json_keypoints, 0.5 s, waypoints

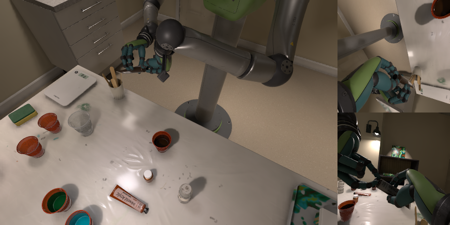R 571 -6 229, 55 62 -56, 75 -7 66, 29, tips 15 23 125, 24 67 125, 7 68 125, -10 43 56, -22 42 51. L 548 48 259, 34 -79 -52, 69 -17 70, 8, tips 16 -35 124, 24 -59 125, 7 -56 125, -10 -43 56, -22 -42 51. Camera 828 503 699, -38 -45 -81, -76 65 0
{"right": {"points": [504.7, -80.3, 296.1, 552.8, -4.4, 212.8, 589.6, -8.0, 245.4], "thumb": [15.3, 22.9, 124.6], "index": [24.3, 66.8, 125.2], "middle": [6.6, 67.7, 124.8], "ring": [-10.0, 43.0, 55.9], "little": [-21.7, 41.6, 51.3]}, "left": {"points": [507.3, 142.8, 321.4, 557.3, 46.1, 269.0, 538.1, 50.8, 249.4], "thumb": [16.2, -34.8, 124.3], "index": [24.2, -59.1, 125.2], "middle": [6.5, -56.2, 124.7], "ring": [-10.0, -42.9, 56.1], "little": [-21.7, -41.6, 50.8]}}

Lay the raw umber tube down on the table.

{"right": {"points": [505.7, -81.1, 296.0, 559.2, -5.8, 217.5, 585.1, -8.4, 240.2], "thumb": [16.2, 38.4, 121.4], "index": [23.3, 61.6, 124.1], "middle": [6.0, 61.5, 123.1], "ring": [-10.3, 42.4, 55.8], "little": [-21.2, 41.2, 51.7]}, "left": {"points": [506.5, 143.5, 321.8, 559.1, 46.4, 271.8, 535.4, 51.9, 247.8], "thumb": [17.0, -31.3, 125.0], "index": [24.4, -63.4, 125.5], "middle": [6.5, -60.4, 125.0], "ring": [-10.3, -42.4, 55.9], "little": [-21.3, -41.6, 50.7]}}
